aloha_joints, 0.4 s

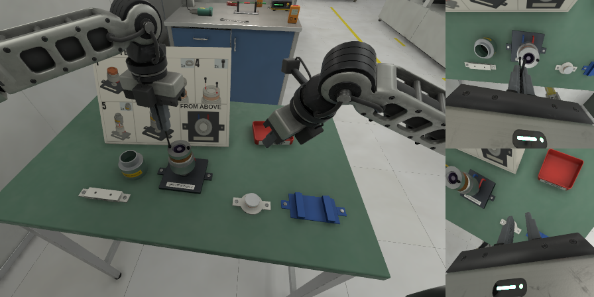R joints 50 56 -46 131 -118 91 39, 413 -195 182, 40 15 -91, 37 -93 1, 24. L joints 90 15 -85 76 -91 95 33, 500 43 193, -1 1 -100, -46 -89 -1, 3. Torso joints 476. Base. Head -12 47. Camera 118 -16 499, 67 -14 -73, -21 -98 0
[1.567, 0.263, -1.491, 1.320, -1.594, 1.658, 0.583, 0.03, 0.865, 0.982, -0.800, 2.280, -2.058, 1.592, 0.685, 0.22, 0.476, 0.000, 0.000, 0.000, -0.208, 0.820]

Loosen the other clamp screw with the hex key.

[1.559, 0.266, -1.478, 1.316, -1.597, 1.656, 1.560, 0.00, 0.865, 0.982, -0.800, 2.279, -2.058, 1.592, 0.684, 0.22, 0.476, 0.000, 0.000, 0.000, -0.208, 0.820]
